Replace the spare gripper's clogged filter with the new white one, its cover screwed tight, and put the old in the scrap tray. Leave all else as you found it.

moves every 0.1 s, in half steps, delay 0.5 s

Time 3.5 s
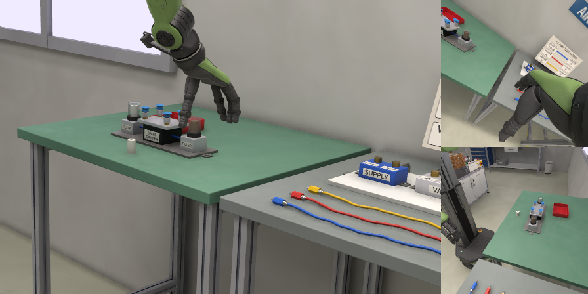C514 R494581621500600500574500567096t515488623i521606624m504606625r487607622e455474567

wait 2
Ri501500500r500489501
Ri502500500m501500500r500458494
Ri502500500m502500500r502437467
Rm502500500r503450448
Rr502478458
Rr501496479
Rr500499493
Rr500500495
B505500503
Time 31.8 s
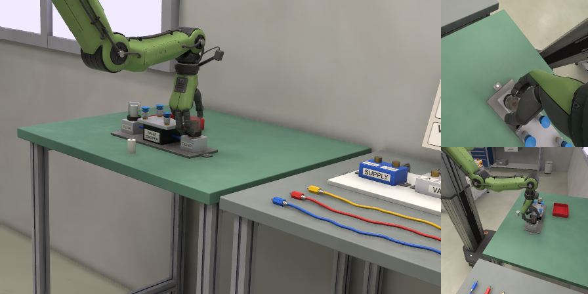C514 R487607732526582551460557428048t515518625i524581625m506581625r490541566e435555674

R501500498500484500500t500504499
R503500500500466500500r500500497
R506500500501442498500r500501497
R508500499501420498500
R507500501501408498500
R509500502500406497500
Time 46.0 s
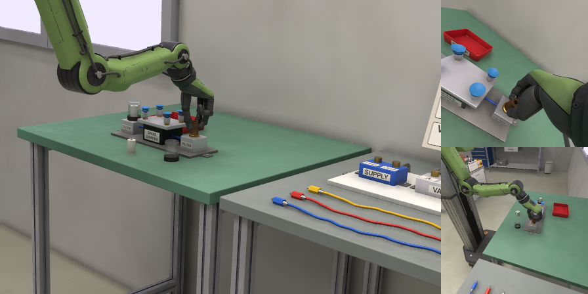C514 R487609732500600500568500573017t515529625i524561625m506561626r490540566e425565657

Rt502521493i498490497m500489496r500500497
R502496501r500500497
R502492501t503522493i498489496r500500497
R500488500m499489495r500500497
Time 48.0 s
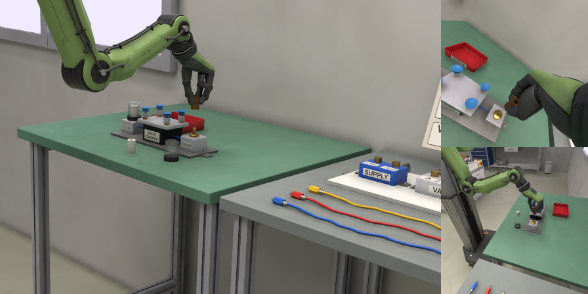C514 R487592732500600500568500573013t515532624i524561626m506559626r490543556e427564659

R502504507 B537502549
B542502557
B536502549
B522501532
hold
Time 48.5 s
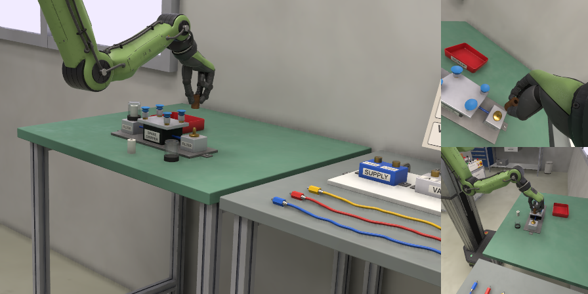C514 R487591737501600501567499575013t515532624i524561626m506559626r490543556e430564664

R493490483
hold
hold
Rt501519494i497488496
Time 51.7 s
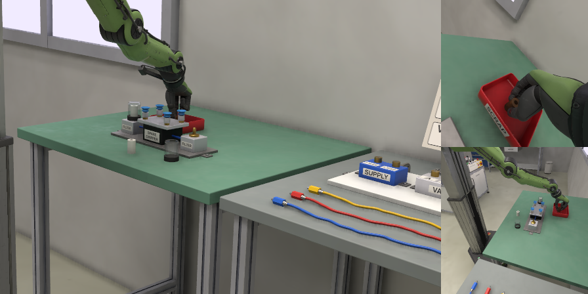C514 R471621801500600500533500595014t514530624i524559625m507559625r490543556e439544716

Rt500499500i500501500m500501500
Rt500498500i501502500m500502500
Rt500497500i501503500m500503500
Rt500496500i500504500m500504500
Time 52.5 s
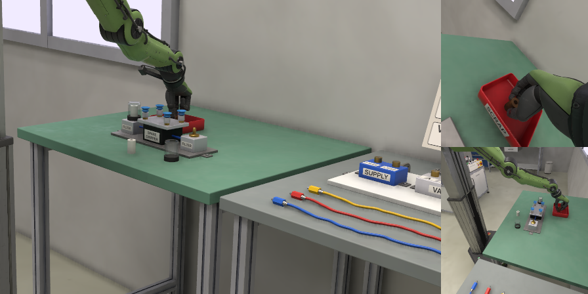C514 R471621801500600500533500595019t514528625i524562625m507562626r490543556e439544715

Rr500499505
Ri500501500r500499504
hold
hold
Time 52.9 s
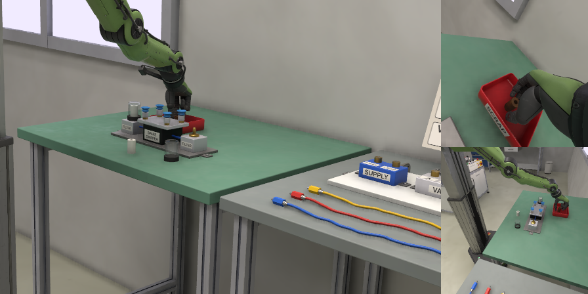C514 R471621801500600500533500595038t515520625i524573625m507573626r490542560e439544715

hold
R500498500
R500496500
R500492500
R500484500
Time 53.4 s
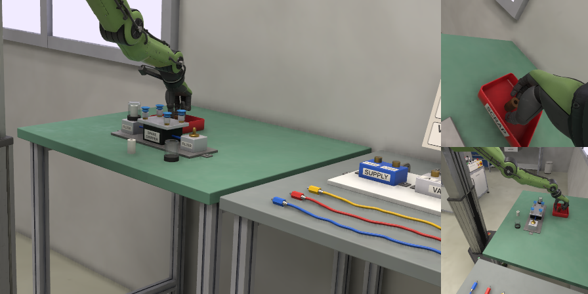C514 R471621801500600500533500595039t515520625i524574625m507574626r490540566e439544716

R499464502500500500500
R498444499500498500500
R498428499
R498424499500498500500
R500422500500496500500
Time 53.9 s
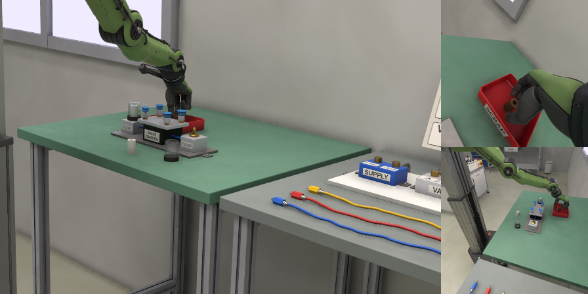C514 R471619801500600500533500595039t515520625i524574625m507574626r490540566e439545714

R500426500
R502442501
R500462500
R500480500
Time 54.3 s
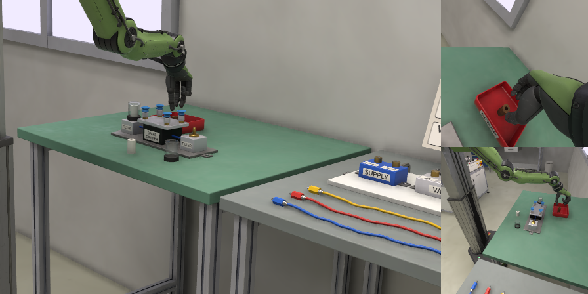C514 R471605801500600501531499595039t515520625i524574625m507574626r490540566e435549711

hold
hold
hold
B496500503
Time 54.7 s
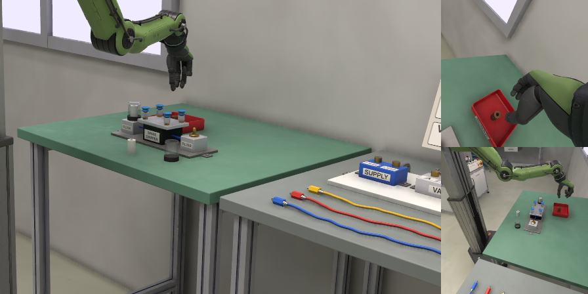C514 R471593801500600501530499595039t515520625i524574625m507574626r490540566e435549711

B484500510
B471499519
B467499527
R491492495500498500500 B475499523
R499500502
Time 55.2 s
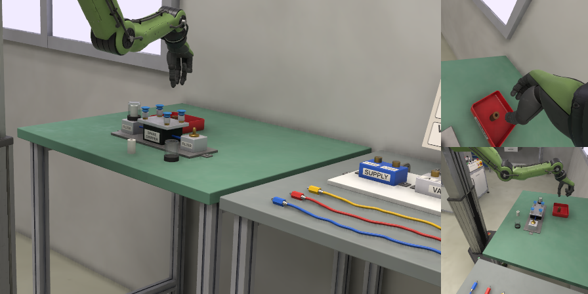C514 R471592801500600501530500595039t515520625i524574625m507574626r490540566e435549711

hold
R509512511499500502500
hold
hold
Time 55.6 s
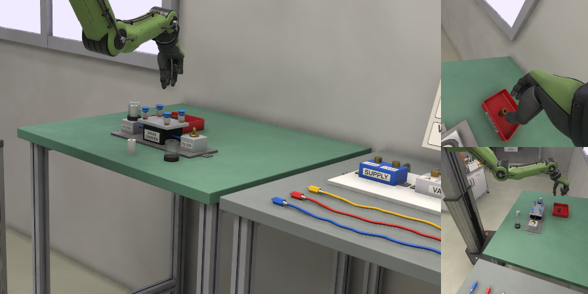C514 R460591794500600501526499596039t515520625i524574625m507574626r490540566e426549704

hold
hold
hold
hold
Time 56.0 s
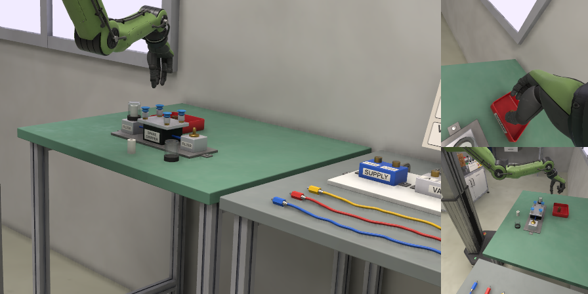C514 R458593797500600500524500597039t515520625i524574625m507574626r490540566e426549704

hold
R494498482
R493498465
R491500437500502500500
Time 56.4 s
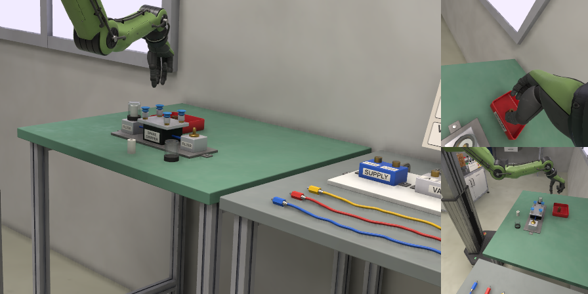C514 R457592795500600500524500597039t515520625i524574625m507574626r490540566e426549704

R488500410500504500500
R484502391500506500500
R480500382500508500500
R480500379499510502500
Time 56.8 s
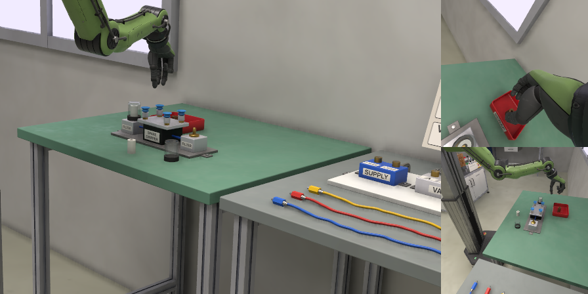C514 R457592793500600500524500597039t515520625i524574625m507574626r490540566e425551701

R482500381499512502500
R482502381499512502500
R482502381497514500500
R483502382497514500500
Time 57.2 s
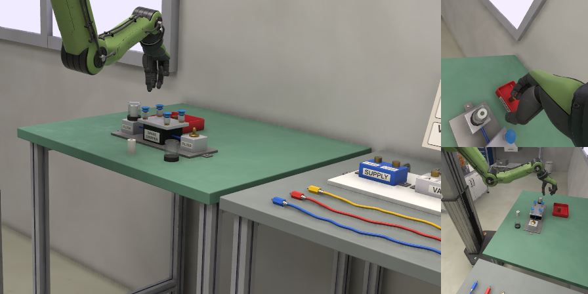C514 R454592774500600501528499596039t515520625i524574625m507574626r490540566e417563684

R484506391500514500500
R487528414500512500500
R491552440499508502500
R496570470497504500500
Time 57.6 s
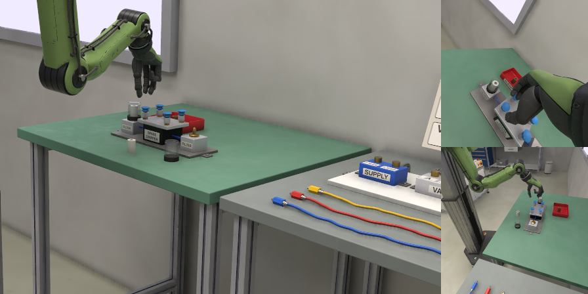C514 R450592748500600501536500593039t515520625i524574625m507574626r490540566e409570662

R499578492500502500500
R501564498
R500542500
R500520500
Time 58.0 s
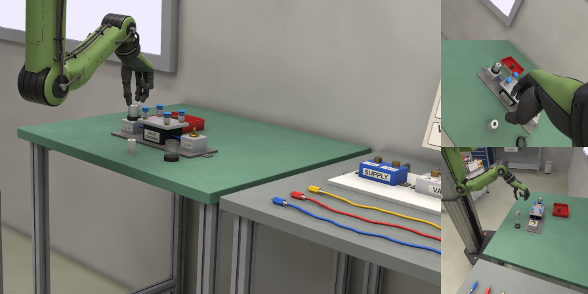C514 R446596727500600501545499589039t515520625i524574625m507574626r490540566e404570642

hold
R500500500
hold
R500502500
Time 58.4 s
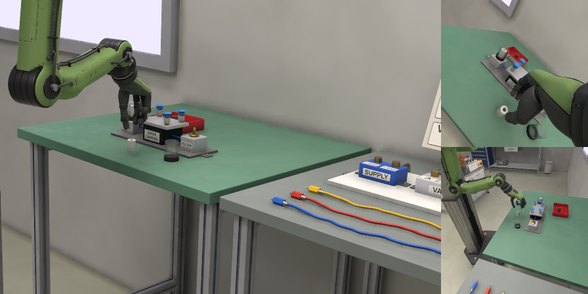C514 R446610725500600500546500589039t515520625i524574625m507574626r490540566e403569638

R500508500
R500516500
R499524502
R499530502
R499532502
R500532500
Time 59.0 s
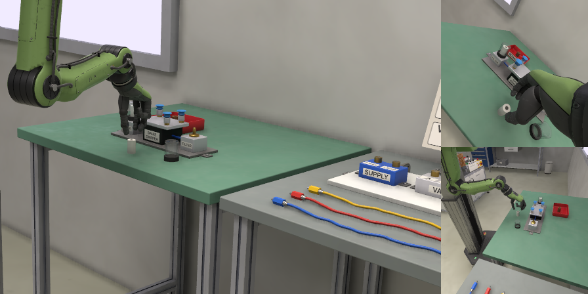C514 R446612725500600500546500589039t515520625i524574625m507574626r490540566e403569638

R500526500
R500518500
hold
hold
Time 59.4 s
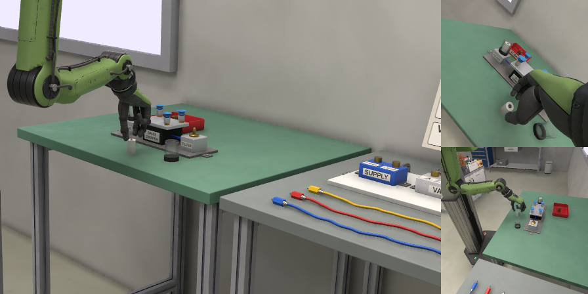C514 R446617725500600500546500589039t515520625i524574625m507574626r490540566e403569638

hold
Rt500506500i500495500m500494500
hold
Rt500506500i500495500m500494500
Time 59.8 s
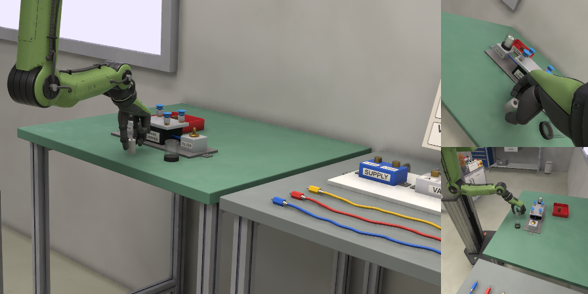C514 R446622725500600500546500589039t515520625i524574625m507574626r490540566e403569638

Rt500505500i500495500m500494500
Rt500505500i500495500m500494500
Rt500505500i500495500m500494500
Rt500505500i500495500m500494500
Rt500505500i500495500m500494500
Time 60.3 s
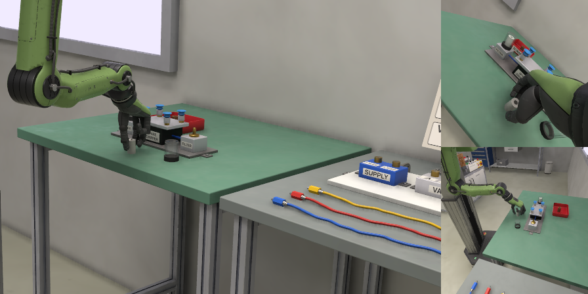C514 R446622725500600500546500589029t515525625i524570625m507568626r490540566e403569638

Rt500501499i500495500m499499499
Rt500506498i500498499m499497498
Rt501513496i499496498m499494497r500500498
Rt501515496i499496498r500500497
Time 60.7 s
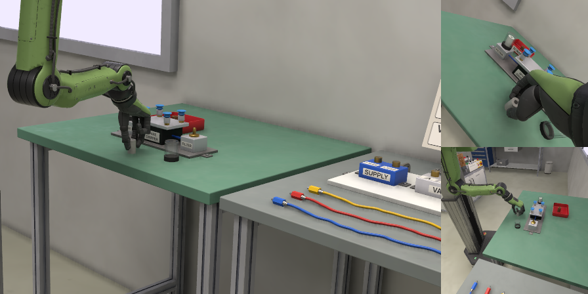C514 R446622725500600500546500589018t515530625i524564625m507562626r490540566e403569638

R500494500i499494498m500494498
R500482500r500500497
R500462500r500500497
R500442500
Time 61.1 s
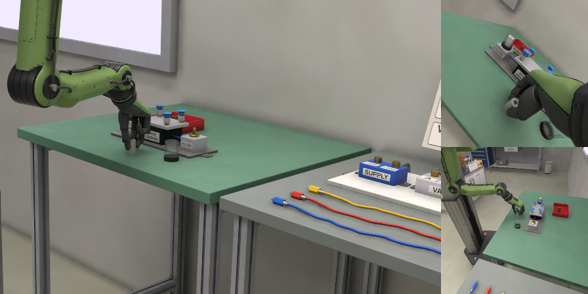C514 R446622725500600500546500589015t515531625i524561626m506560625r490540566e403569638

R500430500r500500497
R500426500
R500426500
R500426500r500501498
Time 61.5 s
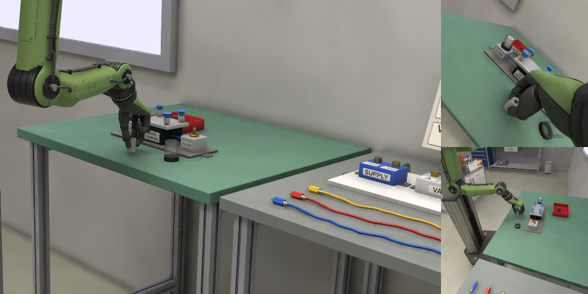C514 R446620725500600500546500589013t516532624i524562625m506560626r490541562e403569638

R499436502500498500500
R499452502
R500472500r500501499
R500488500499500502500
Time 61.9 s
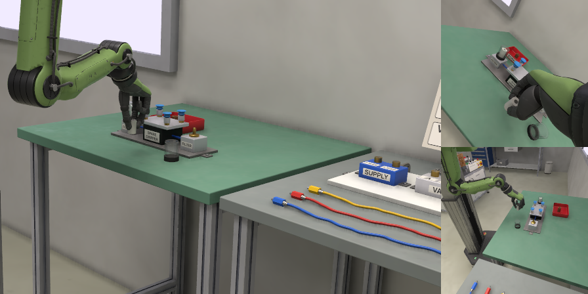C514 R446605725500600500546500589013t516532624i524562625m506559626r490541559e404570639

hold
hold
B500500499
B500500489
